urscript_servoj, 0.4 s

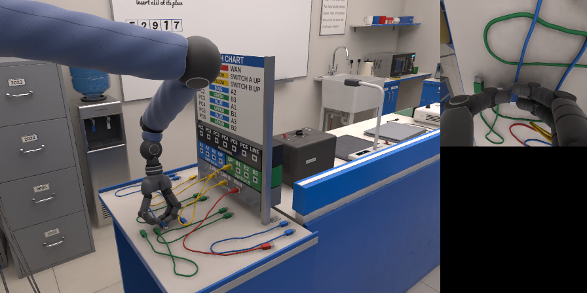R joints 79 17 -121 99 -74 -13 171, 596 -113 817, -8 -27 -96, 99 4 -9, 3, tips 0 -15 158, 15 6 156, -15 16 161. Torso joints 905. Base. Camera 182 -1051 1464, 55 76 -34, 80 -59 -2
servoj([1.3872, 0.3045, -2.1170, 1.7356, -1.2973, -0.2308, 2.9897])
rq_move(250)
set_thumb([0.000, -0.015, 0.158])
set_index([0.015, 0.006, 0.156])
set_middle([-0.015, 0.016, 0.161])
set_torso([0.905])
set_base([0.000, 0.000, 0.0000])

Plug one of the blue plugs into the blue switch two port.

servoj([1.3825, 0.2955, -2.0979, 1.7128, -1.2695, -0.2540, 2.9820])
rq_move(255)
set_thumb([0.000, -0.005, 0.153])
set_index([0.015, 0.002, 0.155])
set_middle([-0.015, 0.000, 0.153])
